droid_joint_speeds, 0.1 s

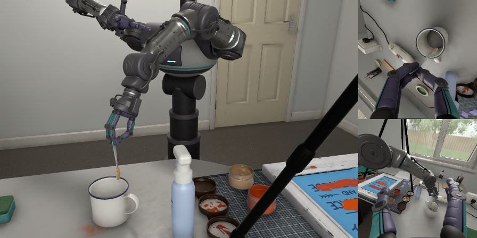R joints 141 45 58 137 -12 20 31, 301 14 1150, 48 88 -7, 86 -45 24, 83, tips 0 -50 96, 8 49 97, -8 49 97. L joints 116 1 12 57 -21 -29 -6, 539 146 934, 53 -3 -85, -78 38 -50, 0, tips 0 2 95, 8 -3 96, -8 -1 95. Torso joints 301. Camera 997 579 1219, -80 -48 -36, -52 86 0

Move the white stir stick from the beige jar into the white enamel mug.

[0.00, 0.00, 0.00, 0.00, 0.00, 0.00, 0.00, 0.00, 0.000, 0.000, 0.000, 0.000, 0.000, 0.000, 0.000, 0.000, 0.000, -0.15, 0.04, 0.10, -0.26, 0.07, 0.00, 0.00, 1.00, 0.000, 0.000, 0.000, 0.000, 0.000, 0.000, 0.000, 0.000, 0.000, 0.000]
